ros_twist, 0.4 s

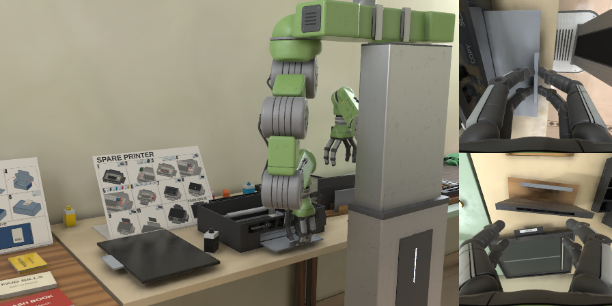R 466 -407 195, 0 0 -100, 0 100 0, 99, tips 19 -58 146, 18 58 146, -18 57 147, -18 -57 146. L 202 53 32, 8 -9 -99, -100 2 -9, 0, tips 18 9 145, 18 -7 145, -18 -7 145, -18 10 145. Base. Camera -897 1076 567, 81 -56 -17, -57 -82 0

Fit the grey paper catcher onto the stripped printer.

right_twist: {linear: {x: 0.000, y: 0.000, z: 0.000}, angular: {x: 0.00, y: 0.00, z: 0.00}}
right_gripper: {position: 0.099}
right_thumb: {thumb_x: 0.000, thumb_y: 0.000, thumb_z: 0.000}
right_index: {index_x: 0.000, index_y: 0.000, index_z: 0.000}
right_middle: {middle_x: 0.000, middle_y: 0.000, middle_z: 0.000}
right_ring: {ring_x: 0.000, ring_y: 0.000, ring_z: 0.000}
left_twist: {linear: {x: 0.038, y: -0.002, z: 0.002}, angular: {x: 0.00, y: 0.00, z: 0.00}}
left_gripper: {position: 0.000}
left_thumb: {thumb_x: 0.000, thumb_y: 0.000, thumb_z: 0.000}
left_index: {index_x: 0.000, index_y: 0.000, index_z: 0.000}
left_middle: {middle_x: 0.000, middle_y: 0.000, middle_z: 0.000}
left_ring: {ring_x: 0.000, ring_y: 0.000, ring_z: 0.000}
cmd_vel: {linear: {x: 0.000, y: 0.000}, angular: {z: 0.000}}
